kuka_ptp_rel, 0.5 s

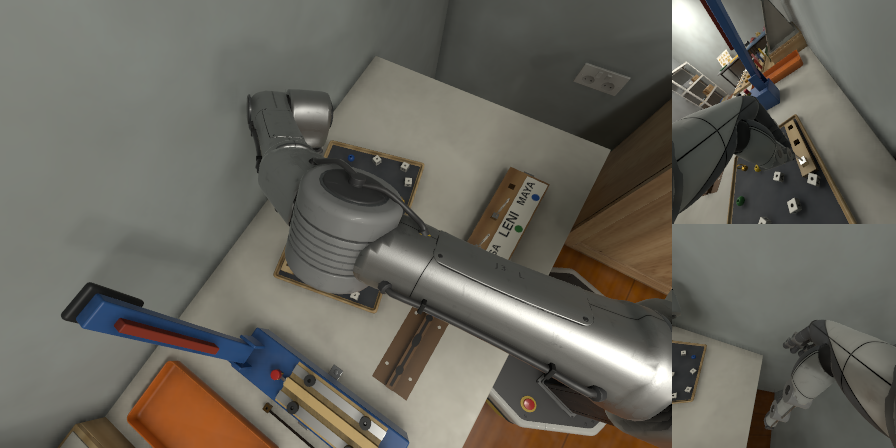R joints 108 49 -65 87 -100 92 -118, 624 -40 461, 0 0 -100, 100 0 0, 104, tips 9 -10 133, 25 112 135, 7 113 135, -11 113 131. L joints 90 47 -117 58 -84 94 -36, 656 396 87, -4 7 -100, 50 -86 -8, 0, tips 17 -41 135, 17 -59 136, 7 -47 78, -11 -43 69. Torso joints 708. Camera 331 442 778, 34 -12 -93, -63 -77 -13

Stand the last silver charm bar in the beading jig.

R: PTP_REL {A1 0.00, A2 0.03, A3 0.01, A4 0.05, A5 0.01, A6 0.01, A7 0.02}
L: PTP_REL {A1 3.79, A2 2.70, A3 0.28, A4 5.40, A5 0.44, A6 3.02, A7 2.28}
L: SET_ring({ring_x 0.0, ring_y -1.0, ring_z -0.9})
